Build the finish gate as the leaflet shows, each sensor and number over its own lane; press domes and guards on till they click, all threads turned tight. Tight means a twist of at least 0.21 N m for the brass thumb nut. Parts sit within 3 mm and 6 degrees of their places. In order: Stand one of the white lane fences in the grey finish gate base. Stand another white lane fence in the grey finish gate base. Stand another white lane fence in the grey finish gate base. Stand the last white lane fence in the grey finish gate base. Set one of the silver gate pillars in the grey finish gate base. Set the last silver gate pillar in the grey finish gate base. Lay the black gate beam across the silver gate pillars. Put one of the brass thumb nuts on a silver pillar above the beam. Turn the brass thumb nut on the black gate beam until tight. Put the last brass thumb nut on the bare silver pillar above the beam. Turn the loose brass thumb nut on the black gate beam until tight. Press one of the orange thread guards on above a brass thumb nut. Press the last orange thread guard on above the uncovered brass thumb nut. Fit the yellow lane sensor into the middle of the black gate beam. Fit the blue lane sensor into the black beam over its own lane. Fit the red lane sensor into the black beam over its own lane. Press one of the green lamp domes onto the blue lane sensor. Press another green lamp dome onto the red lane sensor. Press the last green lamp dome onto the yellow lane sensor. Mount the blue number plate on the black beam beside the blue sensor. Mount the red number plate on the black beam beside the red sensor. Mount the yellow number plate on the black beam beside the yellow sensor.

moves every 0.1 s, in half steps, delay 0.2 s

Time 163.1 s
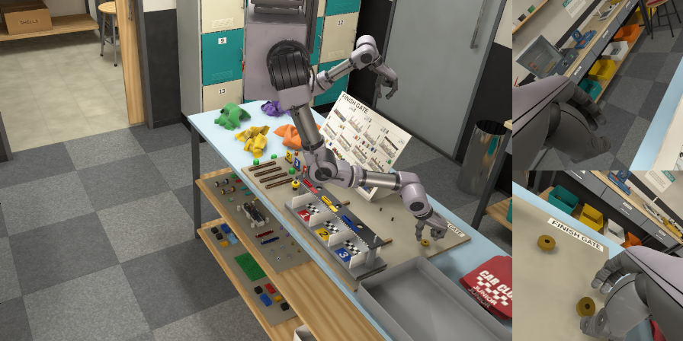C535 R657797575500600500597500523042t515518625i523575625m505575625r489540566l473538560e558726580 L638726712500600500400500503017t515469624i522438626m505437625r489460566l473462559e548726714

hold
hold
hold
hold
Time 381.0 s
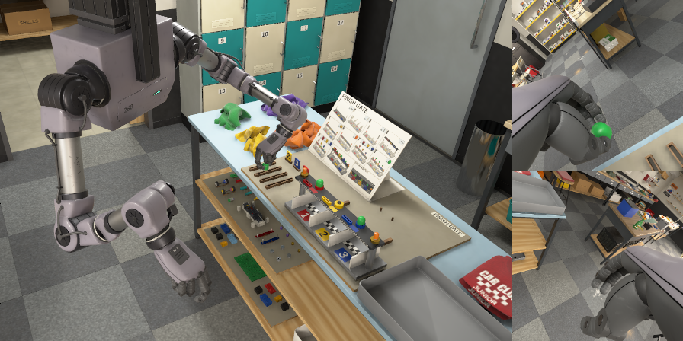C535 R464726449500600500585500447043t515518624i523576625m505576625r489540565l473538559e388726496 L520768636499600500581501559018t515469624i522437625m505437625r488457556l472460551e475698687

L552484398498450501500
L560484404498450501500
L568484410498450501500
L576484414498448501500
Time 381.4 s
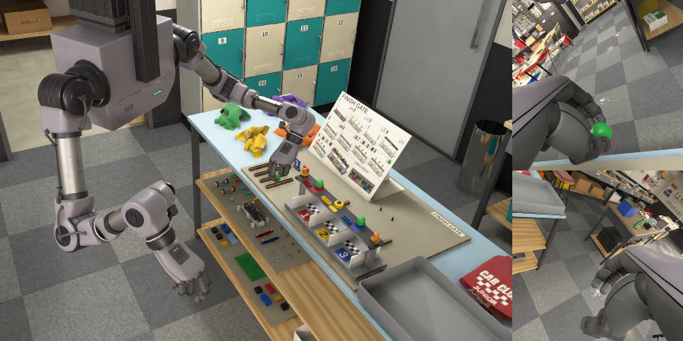C535 R464726449500600500585500447043t515518624i523576625m505576625r489540565l473538559e388726496 L531765615498600500554502584018t515469624i522437625m505437625r488457556l472460551e477709673

L584484423500450500500
L590484430500450500500
L597484438499450498500
L599486446499452498500
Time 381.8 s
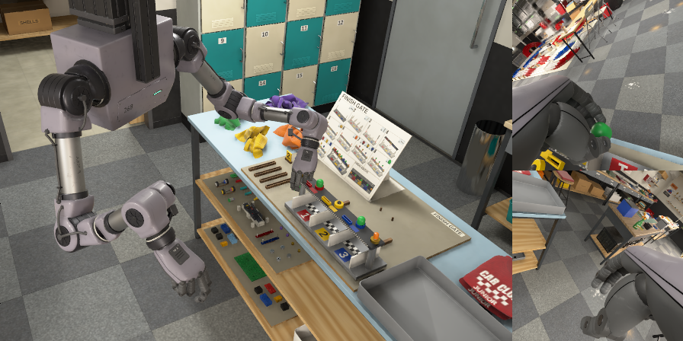C535 R464726449500600500585500447043t515518624i523576625m505576625r489540565l473538559e388726496 L547762600496600498523503597018t515469624i522437625m505437625r488457556l472460551e484716655

L603488454500454500500
L601488458500456500500
L585496467500464497500
L558506479500474497500
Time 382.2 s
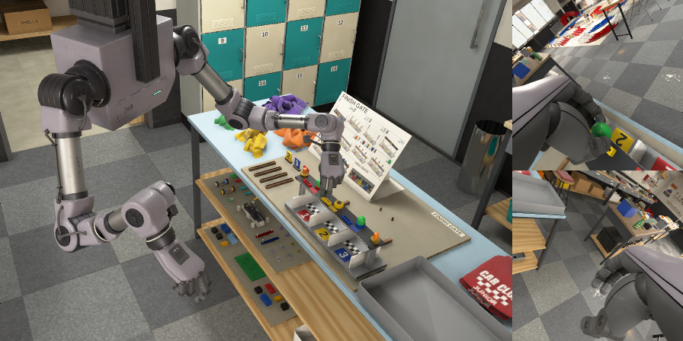C535 R464726449500600500585500447043t515518624i523576625m505576625r489540565l473538559e388726496 L571759588496600496486504599018t515469624i522437625m505437625r488457556l472460551e495714638

L529510491500486497500
hold
L500504503
hold
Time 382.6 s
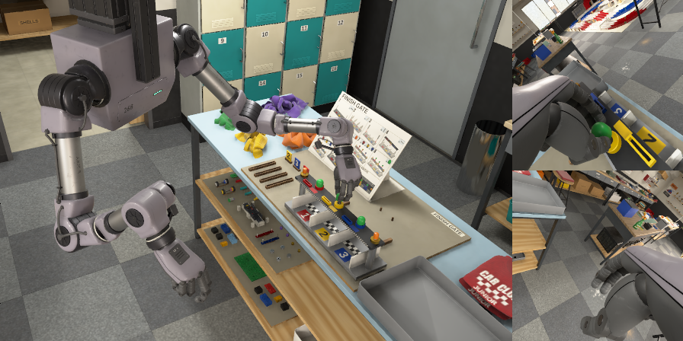C535 R464726449500600500585500447043t515518624i523576625m505576625r489540565l473538559e388726496 L577760586497600495477504597018t515469624i522437625m505437625r488457556l472460551e498713632

hold
L501504502
L503506503502500499500
L503506503
L501506504499500498500
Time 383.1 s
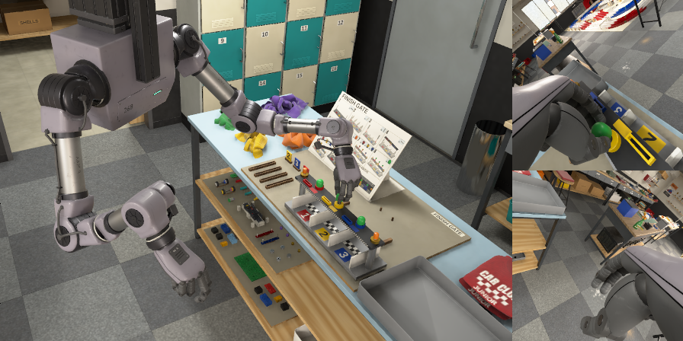C535 R464726449500600500585500447043t515518624i523576625m505576625r489540565l473538559e388726496 L577760586498600496477504597018t515469624i522437625m505437625r488457556l472460551e498713632

L501506502
L501508502500498497500
L502512499
L498518501
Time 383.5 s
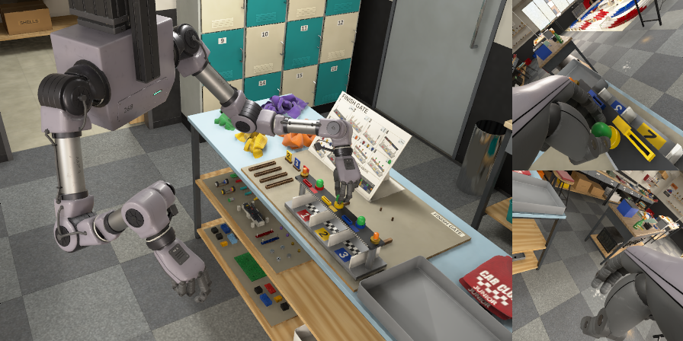C535 R464726449500600500585500447043t515518624i523576625m505576625r489540565l473538559e388726496 L578762586499600495477504597018t515469624i522437625m505437625r488457556l472460551e497713633

L500518500
L500516500
L498518501t502472488i499516494m500512495
L500522503t502471488i499517494m500513495
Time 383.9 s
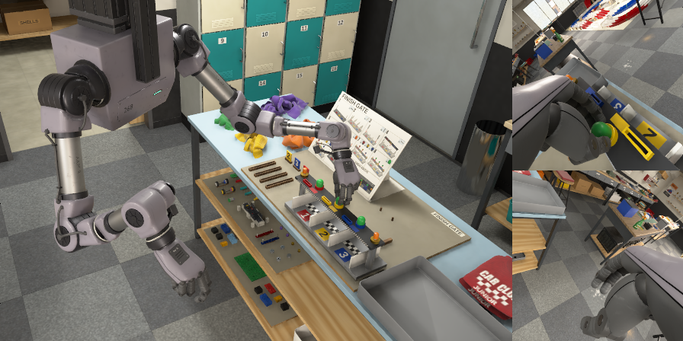C535 R464726449500600500585500447043t515518624i523576625m505576625r489540565l473538559e388726496 L578764586500600495477504597018t516469624i522436625m505437625r488457556l472460551e497713632

Lt503468486i499518494m500516493
Lt504465483i498520493m500517492
L498510504t504464482i498521492m500518491
L497500503
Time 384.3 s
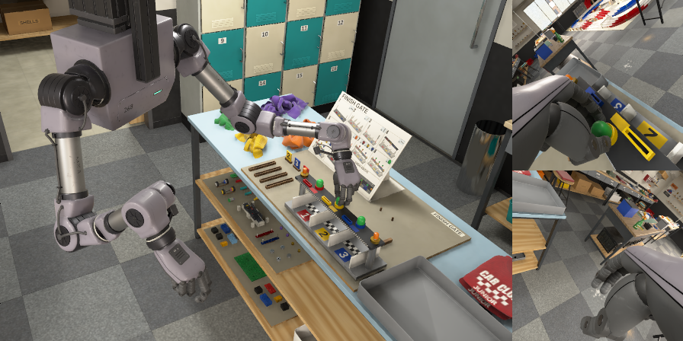C535 R464726449500600500585500447043t515518624i523576625m505576625r489540565l473538559e388726496 L578765586500600495477505597017t516469623i522436625m505437624r488457556l472460551e497713632

L498492501
L498484501t504466484i498520493m500517492
Lt503468485i498519493m500516492
Lt503470487i499518494m500515493
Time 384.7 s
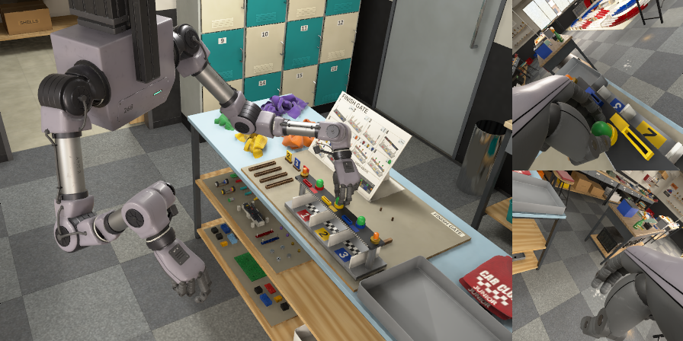C535 R464726449500600500585500447043t515518624i523576625m505576625r489540565l473538559e388726496 L577764586499600496477504597017t516468623i522436625m505437625r488457556l472460551e497714633

Lt503471488i499517494m500514494
Lt503472489
Lt503473489i499516494m500513494
Lt503474490i499515495
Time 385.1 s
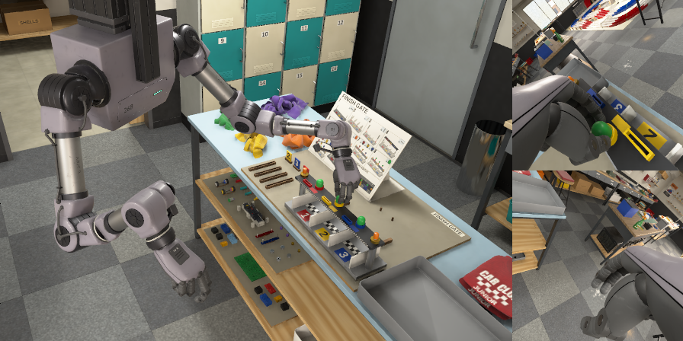C535 R464726449500600500585500447043t515518624i523576625m505576625r489540565l473538559e388726496 L577762586500600496477504597017t516469623i522436625m505437625r488457556l472460551e497713633

L501498502t503475490
Lt503474489
hold
Lt503472488i499516494m500514493
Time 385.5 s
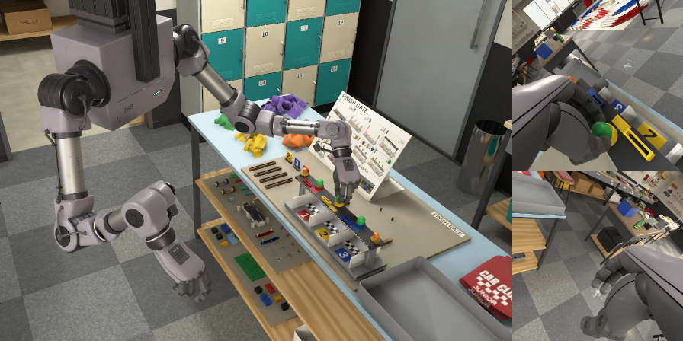C535 R464726449500600500585500447043t515518624i523576625m505576625r489540565l473538559e388726496 L578762587500600496477504597018t516469624i522436625m505437625r488457556l472460551e497713633

L501500502t503471487
Lt503470487i499517494m500515493
L500504500
L500512500t503469486
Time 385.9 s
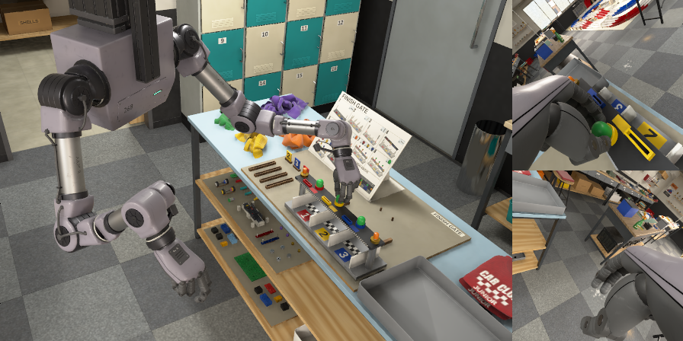C535 R464726449500600500585500447043t515518624i523576625m505576625r489540565l473538559e388726496 L578762587499600496477504597017t516469623i522436625m505437625r488457556l472460551e497713633

L500516500
hold
Lt504470487
hold
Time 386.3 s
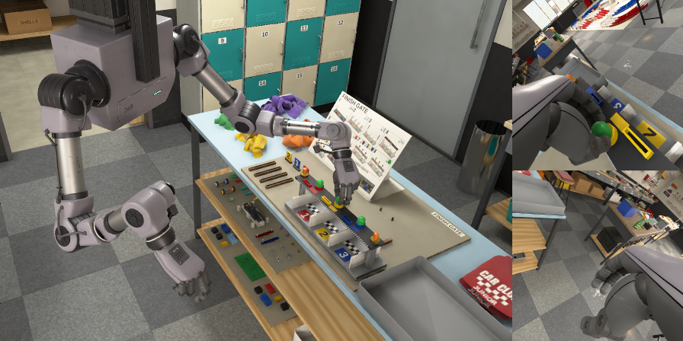C535 R464726449500600500585500447043t515518624i523576625m505576625r489540565l473538559e388726496 L578764587499600496477504597017t516469623i522436625m505437625r488457556l472460551e497713632

hold
Lt501484495i499509498m500508497
Lt499500500i500501500m500501500
Lt500501500i500499500m500499500
hold
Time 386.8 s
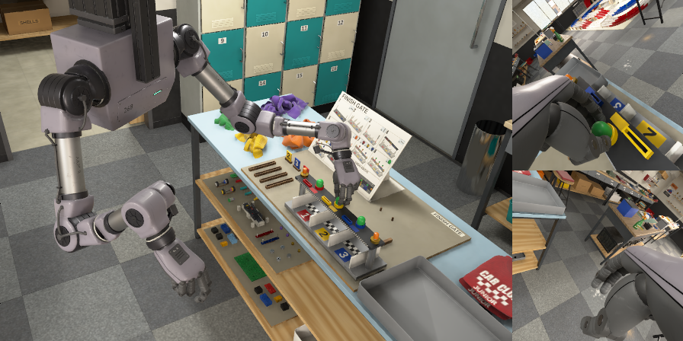C535 R464726449500600500585500447043t515518624i523576625m505576625r489540565l473538559e388726496 L578764587500600496477504597019t516469624i522435626m505436625r488457556l472460551e497713632

Lt500500499i500499500m500499500
Lt500501500
Lt500505500i500496500m500495500
Lt499510500i501491499m500490499r500502505l500501504
Lt499509501i501491500m500490500r500503506l501503505
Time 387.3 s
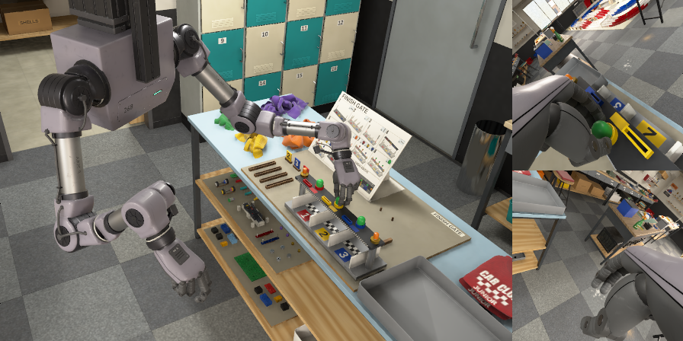C535 R464726449500600500585500447043t515518624i523576625m505576625r489540565l473538559e388726496 L578764587500600496477504597023t516471623i522433626m505434625r488457556l472460551e497713632

Li500496500m500495500r500502508l501502506
Lm500500501l500501505
Lr500500504
L500490500l500500502
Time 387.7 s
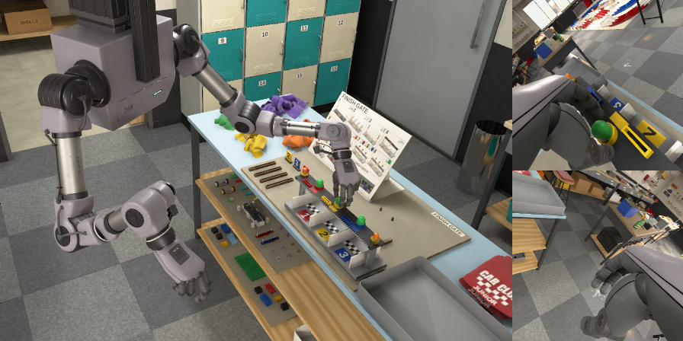C535 R464726449500600500585500447043t515518624i523576625m505576625r489540565l473538559e388726496 L578764587500600496476504597041t515481624i523425626m505425625r489460564l473462557e497713632

L500470500
L500458500
L500456500
L500468500
